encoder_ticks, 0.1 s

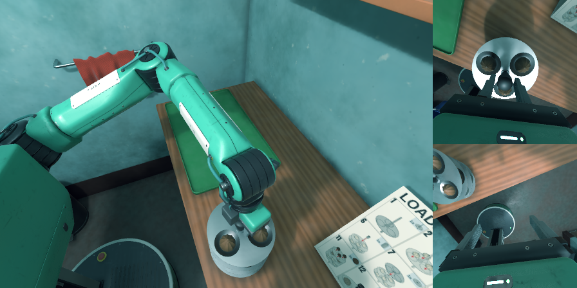R joints 124 51 -96 118 -62 98 -112, 451 -219 302, 0 0 -100, 0 -100 0, 110. L joints 111 15 -102 88 -70 85 96, 587 -4 198, 0 1 -100, 44 -90 -1, 42. Torso joints 524. Base. Camera 517 -195 706, 7 66 -74, 99 -16 -4
3459,2630,954,3391,1347,3163,770,110,3307,2221,884,3050,1252,3011,3140,42,524,0,0,2048

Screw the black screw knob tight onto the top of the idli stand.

3459,2630,954,3391,1346,3162,770,110,3327,2215,857,3047,1276,2992,3436,42,524,0,0,2048
